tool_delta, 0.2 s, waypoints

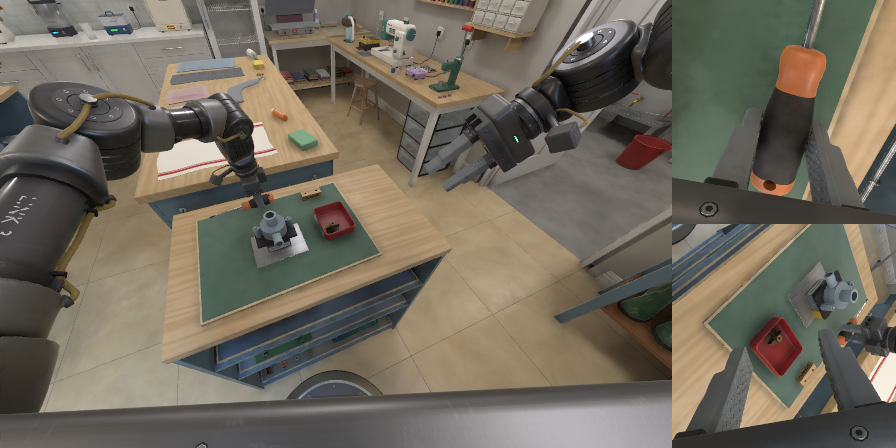R 187 247 320, -66 75 -5, -75 -66 -4, 50. L -247 509 527, 5 100 2, -39 0 92, 33. Base. Head -2 50. Camera 568, 0 76 65, 100 0 0

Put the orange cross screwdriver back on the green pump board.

R500500500500500500500 L501500526500500500468 B500500500
